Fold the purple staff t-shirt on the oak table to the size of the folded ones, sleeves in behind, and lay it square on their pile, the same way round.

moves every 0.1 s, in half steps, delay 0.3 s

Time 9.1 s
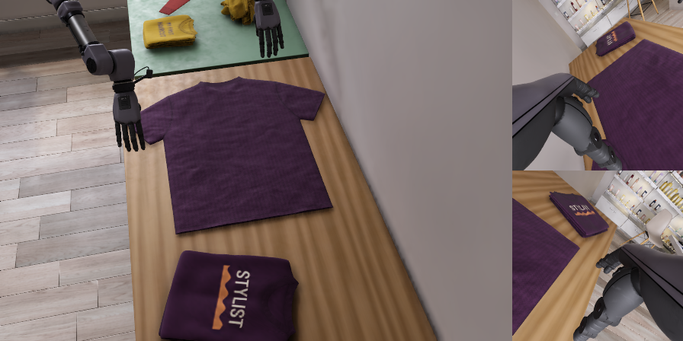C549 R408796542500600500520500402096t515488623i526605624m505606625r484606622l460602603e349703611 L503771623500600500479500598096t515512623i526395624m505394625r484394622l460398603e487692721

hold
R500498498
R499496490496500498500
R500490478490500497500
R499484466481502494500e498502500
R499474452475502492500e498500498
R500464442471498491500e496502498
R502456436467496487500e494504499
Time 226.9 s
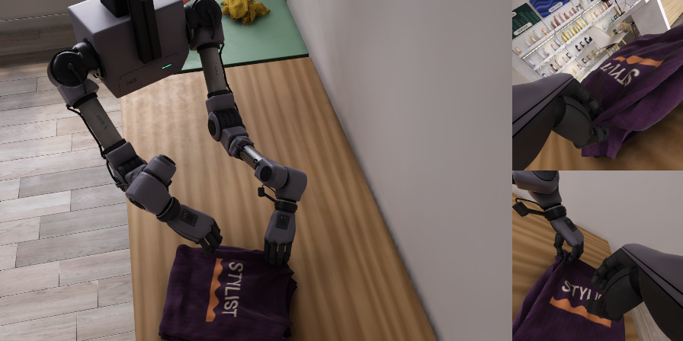C549 R465794441512599497597488477024t515527624i522566625m505566625r488566622l468567609e409799502 L508829451492595470525531592009t515469625i521446626m505447626r488441621l470445609e474797552

Lt501487497i499507498m500504498r501506500
Lt502479494i499511496m500506497r501508500
Lt503472490i499514494m500507495
Lt503473490m500509495
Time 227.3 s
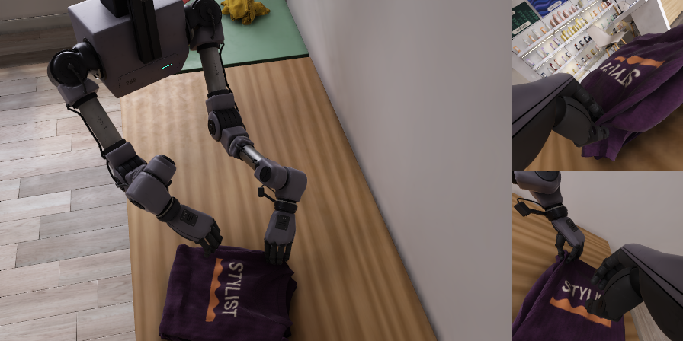C549 R466794441512599497597488477024t515527624i522566625m505566625r488566622l468567609e409799502 L508829451492595470525531592006t514469625i521448626m505448627r489448622l472451609e474797552

hold
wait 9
L500494498498500500500
L500488498494500503500
L500480496490500503500
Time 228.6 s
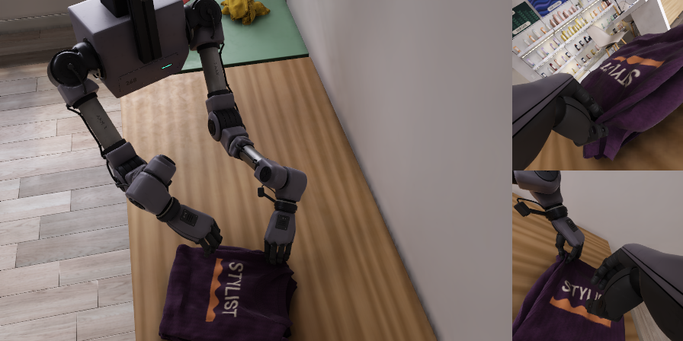C549 R466794441512599497597488477024t515527624i522566625m505566625r488566622l468567609e409799502 L508829451492595470525531592005t514468625i521448626m505448626r489451622l472451609e474797552

L499476494488500503500
L499474490486500503500
L499474488484500504500
L499476488480500506500
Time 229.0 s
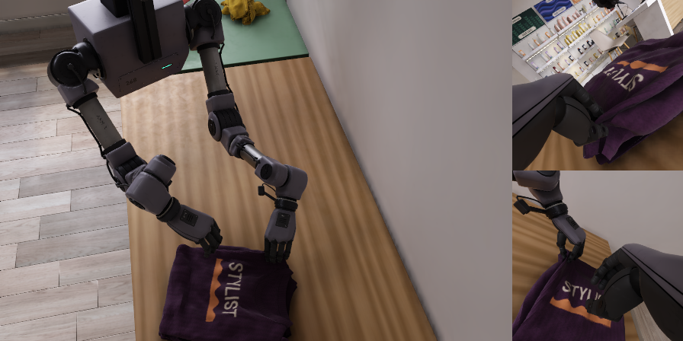C549 R466794441512599497597488477024t515527624i522566625m505566625r488566622l468567609e409799502 L508825450490593464524537590005t514467625i521447626m505448626r489451623l472451609e474798553

L499478486480500506500
L499482486482500506500
L498484484484500504500
L499490488486500503500
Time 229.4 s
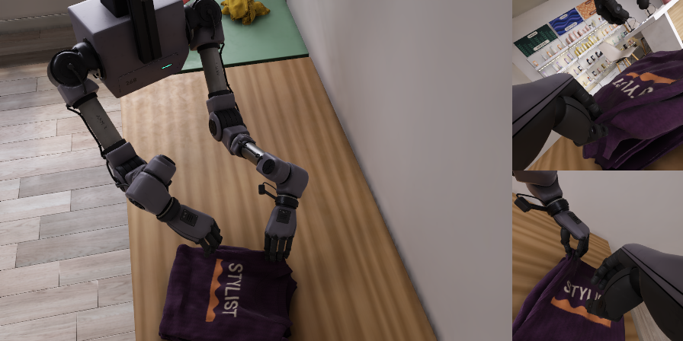C549 R466794441512599497597488477024t515527624i522566625m505566625r488566622l468567609e409799502 L508819446487586451522551583005t514467625i521447626m505448626r489451623l472451609e475799554

L499492492490500503500
L500496496494500503500
hold
hold
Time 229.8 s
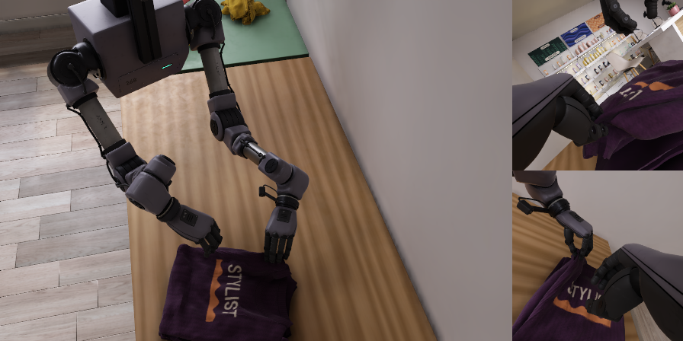C549 R465794441512599497597488477024t515527624i522566625m505566625r488566622l468567609e409799502 L507817444485582444521558579005t514467625i521447626m505448627r489451623l472451609e476799554

hold
L500502498498500500500
L499502494
L499500492496500500500
L499500490494500501500
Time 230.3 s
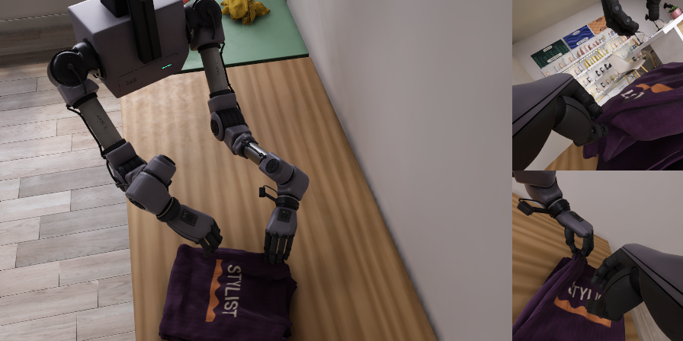C549 R466794441512599497597488477024t515527624i522566625m505566625r487566622l468567609e409799502 L507816443484581443521559578005t514467625i521447626m505448627r489451623l472451609e476799554

L499502488492500501500
L499502488492500503500
L499504486492500503500
L498506484492500501500
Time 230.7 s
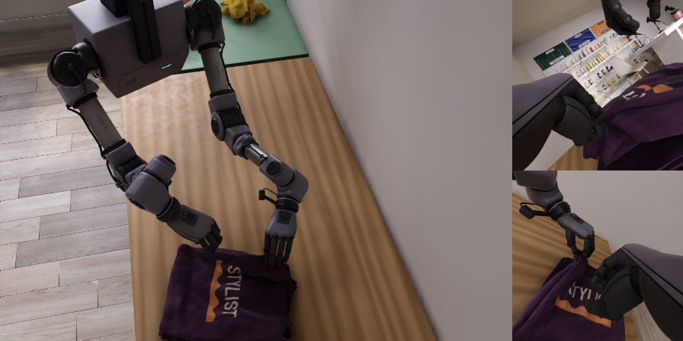C549 R465794441512599497597488477024t515527624i522566625m505566625r488566622l468567609e409799502 L507817441484578440521562575005t514467625i521447626m505448627r489451623l472451609e477798554

L498508484490500501500
L496508484490500503500
L496510484490500503500
L498512482490500503500
